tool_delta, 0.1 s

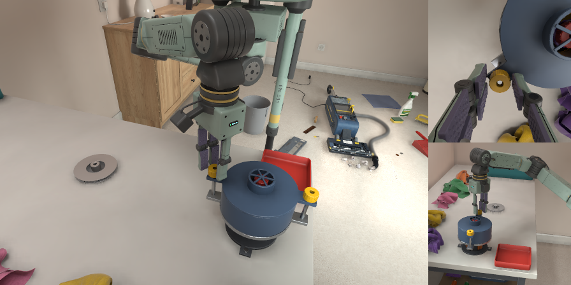R 17 337 380, 0 100 0, 57 0 -82, 32. Base. Camera 489, 3 59 80, 100 -4 0

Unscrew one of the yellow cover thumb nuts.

R500500500500500438488 B500500500
